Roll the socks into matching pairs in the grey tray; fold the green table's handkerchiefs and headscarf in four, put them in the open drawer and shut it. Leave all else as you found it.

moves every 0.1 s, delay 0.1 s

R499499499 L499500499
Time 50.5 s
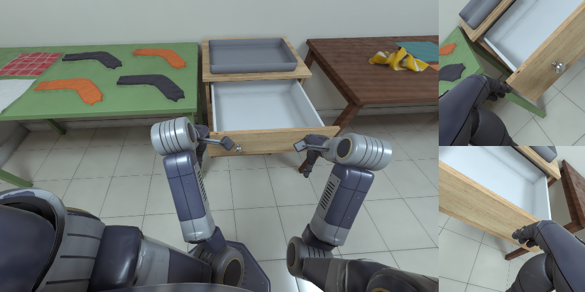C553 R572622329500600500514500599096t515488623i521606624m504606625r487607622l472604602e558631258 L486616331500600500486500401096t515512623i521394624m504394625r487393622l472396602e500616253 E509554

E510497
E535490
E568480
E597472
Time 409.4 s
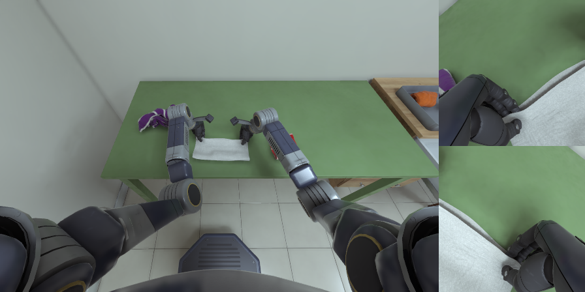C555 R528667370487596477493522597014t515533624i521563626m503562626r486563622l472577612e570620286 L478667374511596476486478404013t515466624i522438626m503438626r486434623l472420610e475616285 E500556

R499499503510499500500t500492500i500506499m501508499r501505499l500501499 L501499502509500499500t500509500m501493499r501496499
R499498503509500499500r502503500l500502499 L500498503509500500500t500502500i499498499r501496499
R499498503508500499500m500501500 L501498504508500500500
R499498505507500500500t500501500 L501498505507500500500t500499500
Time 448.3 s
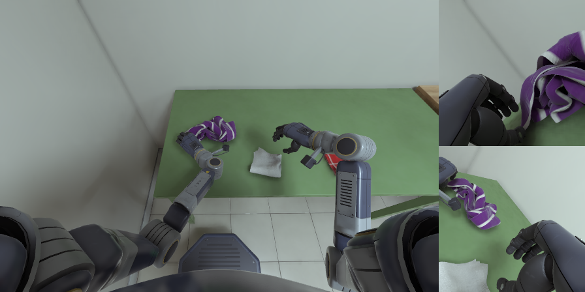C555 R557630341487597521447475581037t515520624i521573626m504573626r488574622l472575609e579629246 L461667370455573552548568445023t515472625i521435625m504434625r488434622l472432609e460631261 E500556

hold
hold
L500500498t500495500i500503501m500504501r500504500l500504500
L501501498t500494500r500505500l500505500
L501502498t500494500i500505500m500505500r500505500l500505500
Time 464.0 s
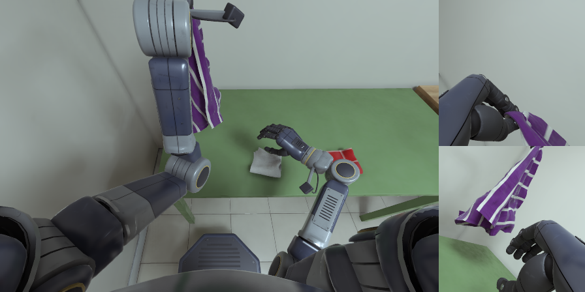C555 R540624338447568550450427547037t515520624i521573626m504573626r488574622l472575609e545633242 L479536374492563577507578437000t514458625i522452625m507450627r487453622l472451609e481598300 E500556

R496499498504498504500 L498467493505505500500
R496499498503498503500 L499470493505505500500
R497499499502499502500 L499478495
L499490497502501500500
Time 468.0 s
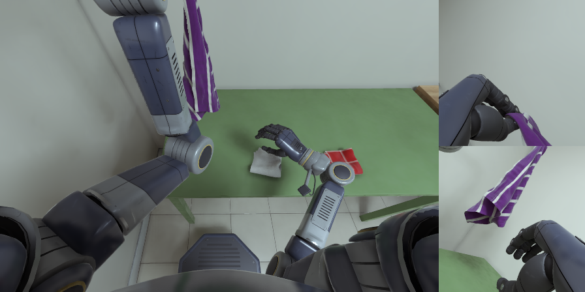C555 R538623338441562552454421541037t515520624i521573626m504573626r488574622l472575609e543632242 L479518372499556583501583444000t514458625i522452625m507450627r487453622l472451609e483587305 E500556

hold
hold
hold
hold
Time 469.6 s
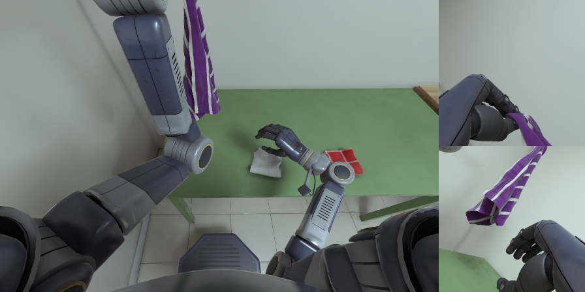C555 R538623338441562552454421541037t515520624i521573626m504573626r488574622l472575609e543632242 L479518372499556583501583444000t514458625i522452625m507450627r487453622l472451609e483587305 E500556

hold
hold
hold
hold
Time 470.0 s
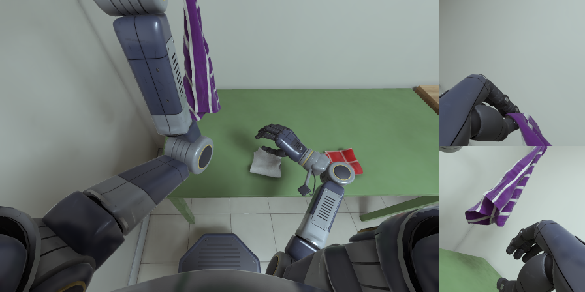C555 R538623338441562552454421541037t515520624i521573626m504573626r488574622l472575609e543632242 L479518372499556583501583444000t514458625i522452625m507450627r487453622l472451609e483587305 E500556

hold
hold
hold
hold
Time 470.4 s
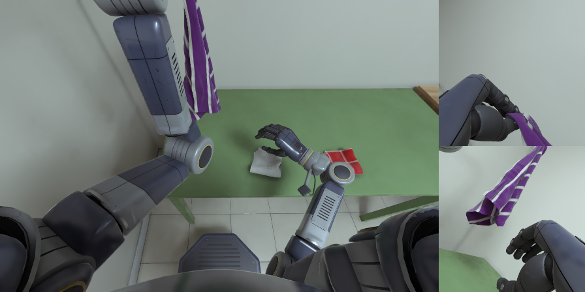C555 R538623338441562552454421541037t515520624i521573626m504573626r488574622l472575609e543632242 L479518372499556583501583444000t514458625i522452625m507450627r487453622l472451609e483587305 E500556

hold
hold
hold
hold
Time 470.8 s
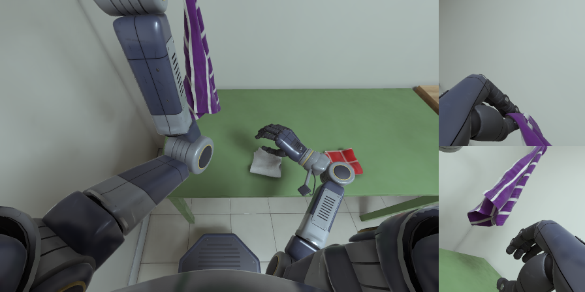C555 R538623338441562552454421541037t515520624i521573626m504573626r488574622l472575609e543632242 L479518372499556583501583444000t514458625i522452625m507450627r487453622l472451609e483587305 E500556

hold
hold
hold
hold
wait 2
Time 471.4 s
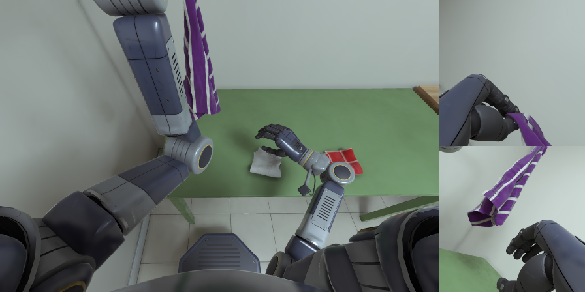C555 R538623338441562552454421541037t515520624i521573626m504573626r488574622l472575609e543632242 L479518372499556583501583444000t514458625i522452625m507450627r487453622l472451609e483587305 E500556

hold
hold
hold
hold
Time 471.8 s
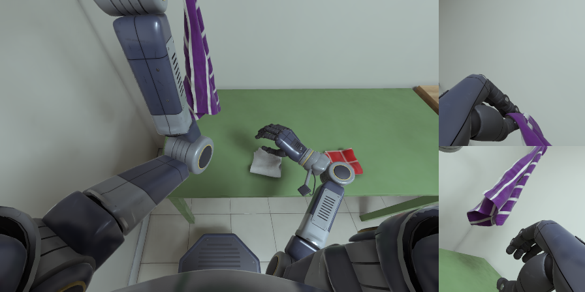C555 R538623338441562552454421541037t515520624i521573626m504573626r488574622l472575609e543632242 L479518372499556583501583444000t514458625i522452625m507450627r487453622l472451609e483587305 E500556

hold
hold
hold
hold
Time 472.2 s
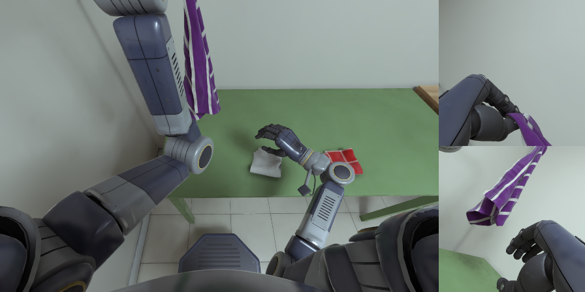C555 R538623338441562552454421541037t515520624i521573626m504573626r488574622l472575609e543632242 L479518372499556583501583444000t514458625i522452625m507450627r487453622l472451609e483587305 E500556

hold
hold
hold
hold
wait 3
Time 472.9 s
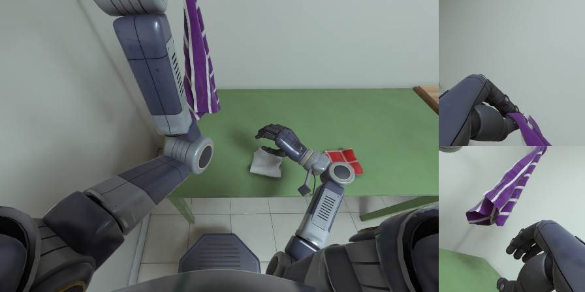C555 R538623338441562552454421541037t515520624i521573626m504573626r488574622l472575609e543632242 L479518372499556583501583444000t514458625i522452625m507450627r487453622l472451609e483587305 E500556

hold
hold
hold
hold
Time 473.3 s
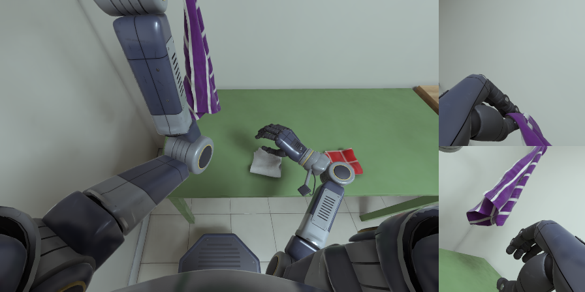C555 R538623338441562552454421541037t515520624i521573626m504573626r488574622l472575609e543632242 L479518372499556583501583444000t514458625i522452625m507450627r487453622l472451609e483587305 E500556

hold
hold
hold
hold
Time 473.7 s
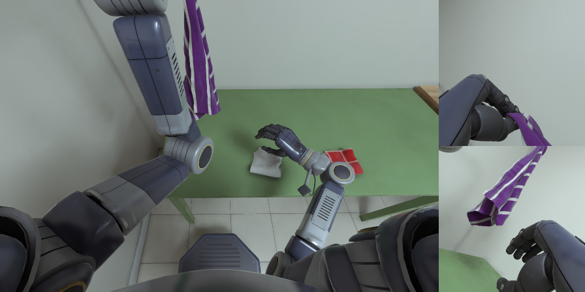C555 R538623338441562552454421541037t515520624i521573626m504573626r488574622l472575609e543632242 L479518372499556583501583444000t514458625i522452625m507450627r487453622l472451609e483587305 E500556

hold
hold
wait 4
L500499500 B499500500
L500499501 B497500500
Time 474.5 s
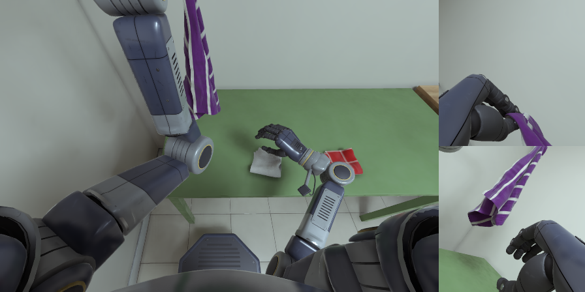C555 R538623338441562552454421541037t515520624i521573626m504573626r488574622l472575609e543632242 L479518372499556583501583444000t514458625i522452625m507450627r487453622l472451609e483587305 E500556

L500499502 B495501500
L500499504 B494501500
L500499506 B492501500
L500500508 B490501500
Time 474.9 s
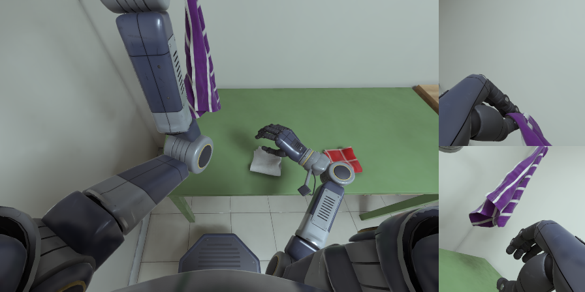C555 R538623338441562552454421541037t515520624i521573626m504573626r488574622l472575609e543632242 L480518374499556583501583444000t514458625i522452625m507450627r487453622l472451609e483587306 E500556

L501499510 B489501501
L501499510 B488501501
L501500511 B486502500
L501499512 B485502500
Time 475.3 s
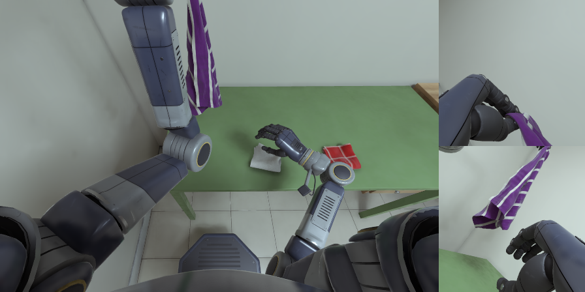C555 R538623338441562552454421541037t515520624i521573626m504573626r488574622l472575609e543632242 L480518379499556583501583444000t514458625i522452625m507450627r487453622l472451609e482586307 E500556

L501499513 B485502500
L501499513 B485502500
R499500499 L501500514 B485502500
L501500514 B485501501
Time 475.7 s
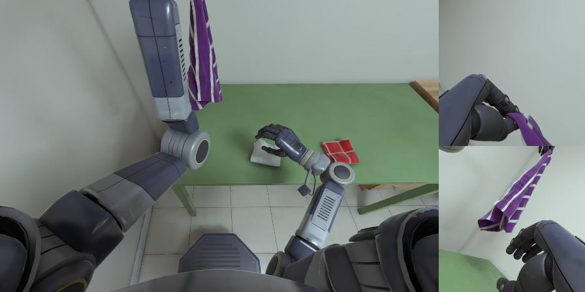C555 R538623338441562552454421541037t515520624i521573626m504573626r488574622l472575609e543632242 L481518386499556583501583444000t514458625i522452625m507450627r487453622l472451609e481585308 E500556

L501499514 B485501501
L502499513 B485502500
L502499511 B486502500
L501499510 B487502500
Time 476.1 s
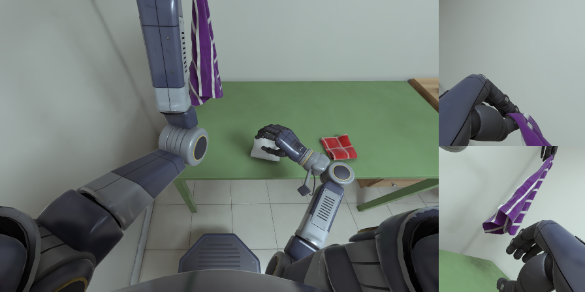C555 R538623338441562552454421541037t515520624i521573626m504573626r488574622l472575609e543632242 L482518393499556583501583444000t514458625i522452625m507450627r487453622l472451609e480584309 E500556

L500499510 B488501500
L500500509 B490501500
L501500508 B491501500
L501499506 B493501500
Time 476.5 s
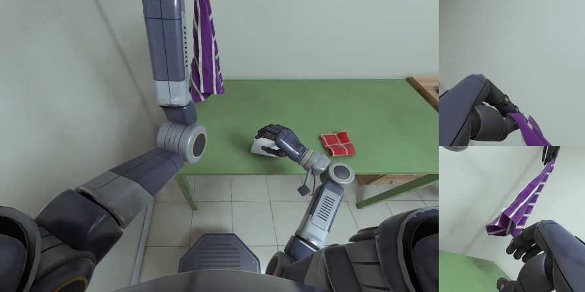C555 R538623338441562552454421541037t515520624i521573626m504573626r488574622l472575609e543632242 L483518398499556583501583444000t514458625i522452625m507450627r487453622l472451609e479582310 E500556

L500499503 B494501500
L499499502 B496501501
hold
hold
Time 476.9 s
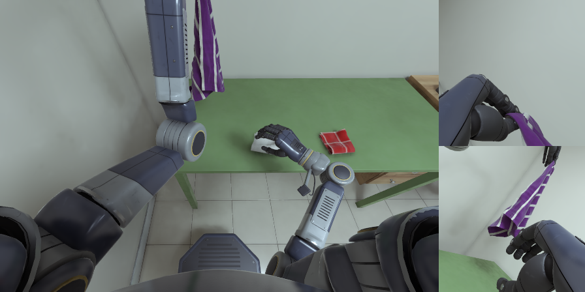C555 R538623338441562552454421541037t515520624i521573626m504573626r488574622l472575609e543632242 L483518400499556583501583444000t514458625i522452625m507450627r487453622l472451609e479581310 E500556

L500500499500501500500
hold
L500499498
hold
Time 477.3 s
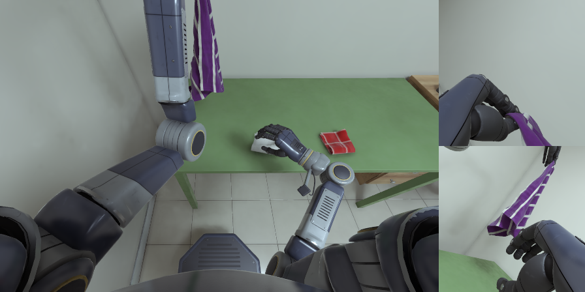C555 R538623338441562552454421541037t515520624i521573626m504573626r488574622l472575609e543632241 L483518400499556583500583444000t513458625i522452625m507450627r487453622l472451609e478581310 E500556

hold
hold
hold
hold
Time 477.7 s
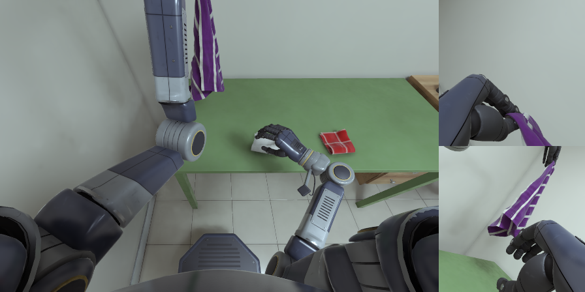C555 R538623338441562552454421541037t515520624i521573626m504573626r488574622l472575609e543632241 L483518400499556583500583444000t513458625i522452625m507450627r487453622l472451609e479581310 E500556

hold
hold
hold
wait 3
Re505501498
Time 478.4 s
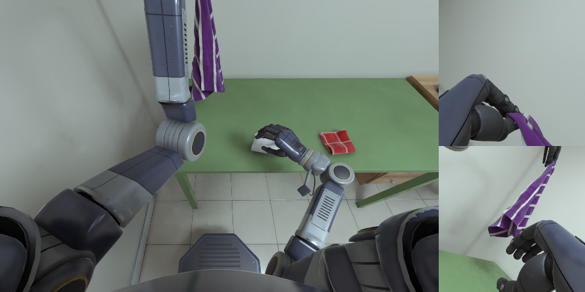C555 R538623338441562552454421541037t515520624i521573626m504573626r488574622l472575609e543632241 L483518400499556583500583444000t513458625i522452625m507450627r487453622l472451609e479581310 E500556

hold
Re507500496
hold
Re507501497
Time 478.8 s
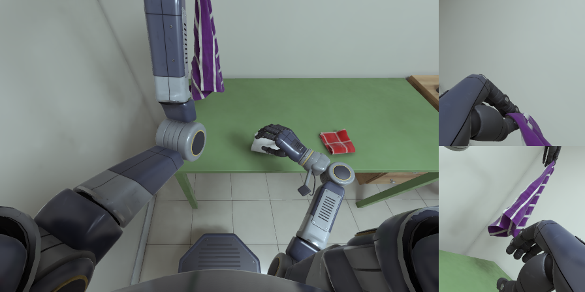C555 R538623338441562552454421541037t515520624i521573626m504573626r488574622l472575609e545632240 L483518400499556583500583444000t513458625i522452625m507450627r487453622l472451609e479581310 E500556

hold
hold
Re505500498
hold
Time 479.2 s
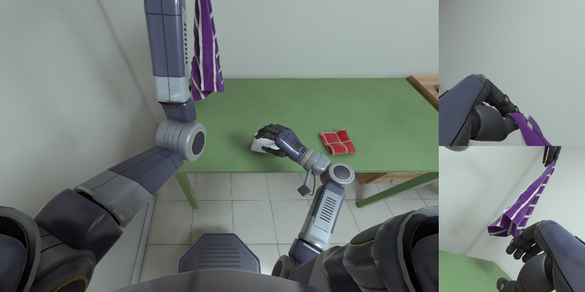C555 R538623338441562552454421541037t515520624i521573626m504573626r488574622l472575609e546633239 L483518400499556583500583444000t513458625i522452625m507450627r487453622l472451609e479581310 E500556

hold
hold
Re505500498
hold
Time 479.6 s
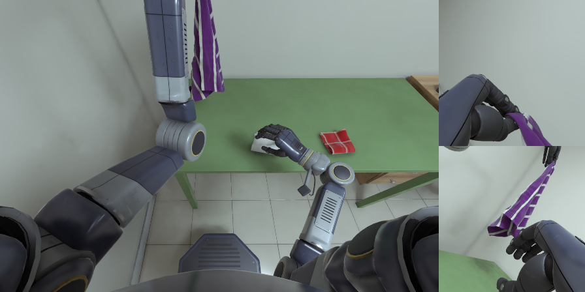C555 R538623338441562552454421541037t515520624i521573626m504573626r488574622l472575609e547633239 L483518400499556583500583444000t513458625i522452625m507450627r487453622l472451609e479581310 E500556

hold
hold
Re505500498
R496499501500501500500t500494500i500506500m500506500r500506500l500506500
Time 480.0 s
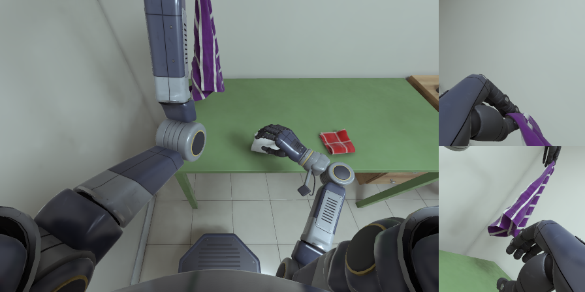C555 R538623338441562552454421541037t515520624i521573626m504573626r488574622l472575609e548633238 L483518400499556583500583444000t513458625i522452625m507450627r487453622l472451609e479581310 E500556

R487497507500505500500t500488500i500513500m500513500r500512500l500513500
R480495512500509499500
R475494514499511499500t500493500
R473494515499513499500
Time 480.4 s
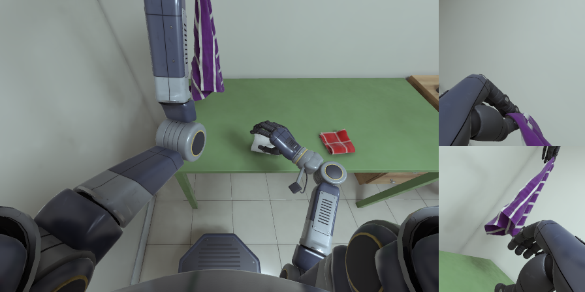C555 R533622341445562556457422545058t515511624i521584626m504583626r488584622l472587609e549632235 L483518400499556583500583444000t513458625i522452625m507450627r487453622l472451609e478581310 E500556

R473493516500514499500
R474493516500514500500
R475493514500514500500
R477492512500513499500
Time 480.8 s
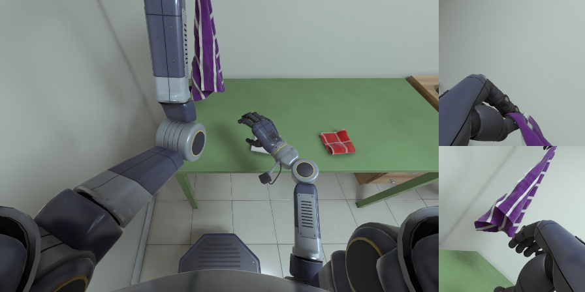C555 R522620349458564565466423554062t515508624i521586626m504585626r488586622l472588609e551632231 L483518400499556583500583444000t513458625i522452625m507450627r487453622l472451609e479581310 E500556

R481492509500511499500
R485493506501509500500
R486495504501508500500
R487495504501508500500
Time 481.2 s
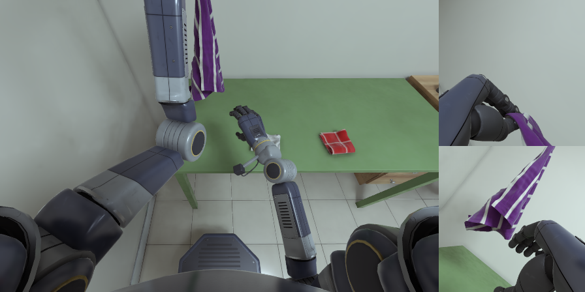C555 R514617354470564571475423559062t515508624i521586626m504585626r488586622l472588609e553632232 L483518400499556583500583444000t513458625i522452625m507450627r487453622l472451609e479581310 E500556

R489495504502508500500
R490495504505507501500
R490495503506505502500
R490496502506504501500
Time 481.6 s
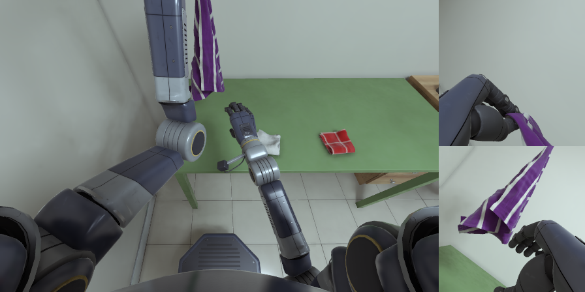C555 R509615356478561576482421558062t515508624i521586626m504585626r488586622l472588609e553632235 L483518400499556583500583444000t513458625i522452625m507450627r487453622l472451609e479581310 E500556

R490496502507505501500
R489495502508505501500
R490494502508505501500
R490494502508505502500
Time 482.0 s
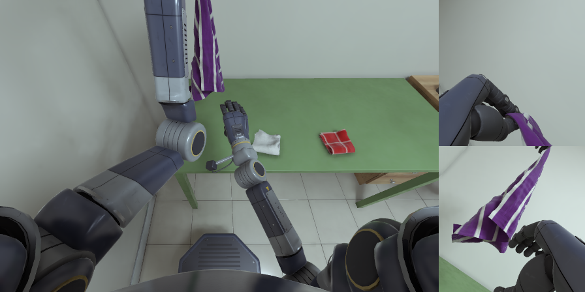C555 R504613358482553583487415551062t515508624i521586626m504585626r488586622l472588609e554633237 L483518400499556583500583444000t513458625i522452625m507450627r487453622l472451609e479581310 E500556

R489494502509506502500
R488492503512508502500
R488491503515508503500
R489492502517504503500
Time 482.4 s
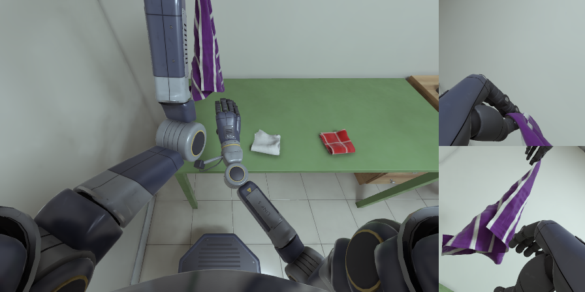C555 R500610360490539591494408539062t515508624i521586626m504585626r488586622l472588609e559633247 L483518400499556583500583444000t513458625i522452625m507450627r487453622l472451609e479581310 E500556

R492494501518501502500
R494495501518500501500e505497523
R495495500517500501500
R495496501516500501500
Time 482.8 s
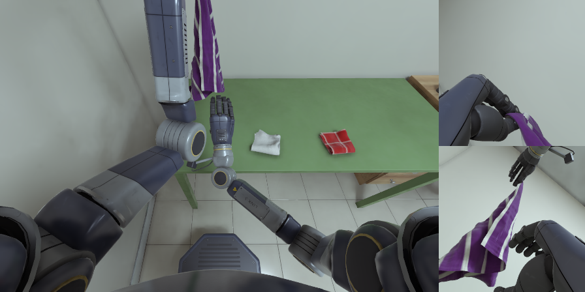C555 R496606361492513599499401513062t515508624i521586626m504585626r488586622l472588609e562632258 L483518399499556583500583444000t513458625i522452625m507450627r487453622l472451609e479581310 E500556

R495496502516500501500
R496495503515500501500
R495494504514500501500
R496494506513500501500
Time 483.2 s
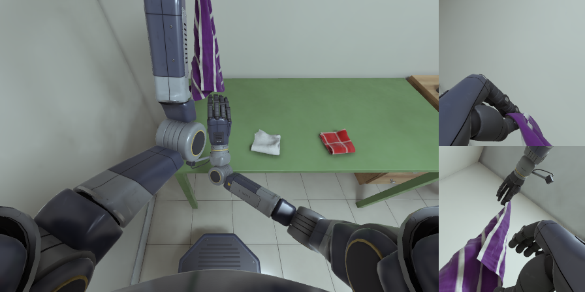C555 R494603362492488599501401488062t515508624i521586626m504585626r488586622l472588609e562628271 L483518399499556583500583444000t513458625i522452625m507450627r487453622l472451609e479581310 E500556

R496493508512500501500
R496493510510500501500
R497493510508500500500
R498496505505500500500
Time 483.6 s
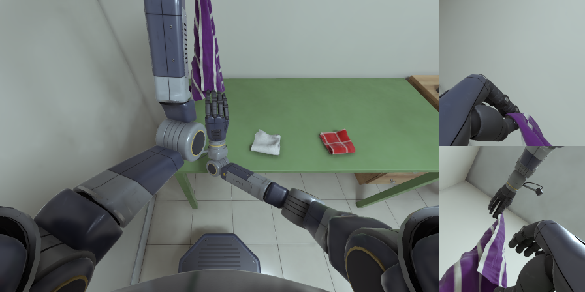C555 R492600366492470595503405470062t515508624i521586626m504585626r488586622l472588609e558623283 L483518399499556583500583444000t513458625i522452625m507450627r487453622l472451609e479581310 E500556

hold
R500499498
hold
hold
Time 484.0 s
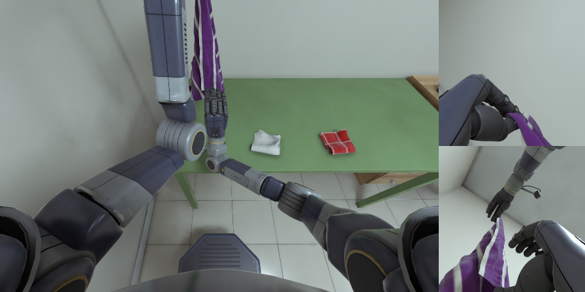C555 R492599367492465594503406466062t515508624i521586626m504585626r488586622l472588609e557622286 L483518399499556583500583444000t513458625i522452625m507450627r487453622l472451609e479581309 E500556

R499499505
R497498511
R496497514
R497496515
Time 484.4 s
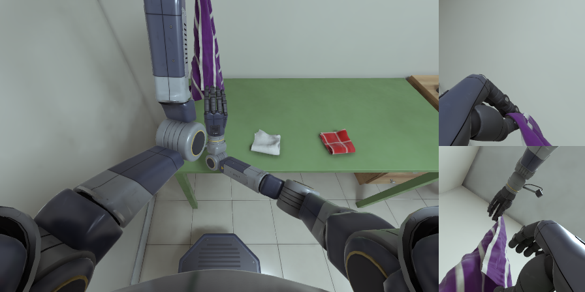C555 R491598370492465594503406466062t515508624i521586626m504585626r488586622l472588609e555621288 L483518399499556583500583444000t513458625i522452625m507450627r487453622l472451609e479581310 E500556

R498495515
R499493514
R500492511
R500492508
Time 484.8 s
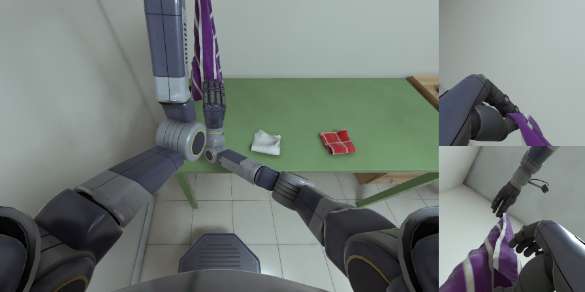C555 R490596377492465594503406465062t515508624i521586626m504585626r488586622l472588609e552617292 L483518399499556583500583444000t513458625i522452625m507450627r487453622l472451609e479581309 E500556

R500494504
hold
hold
hold
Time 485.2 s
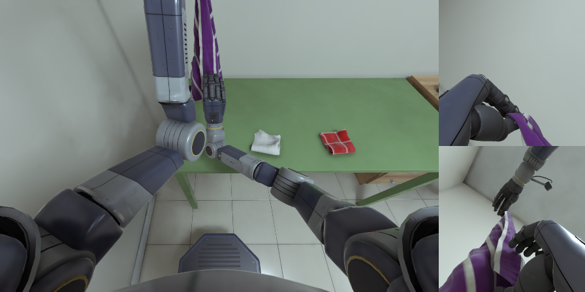C555 R490594380492466594503406466062t515508624i521586626m504585626r488586622l472588609e551616294 L483518399499556583500583444000t513458625i522452625m507450627r487453622l472451609e479581309 E500556

hold
hold
R501499498
hold
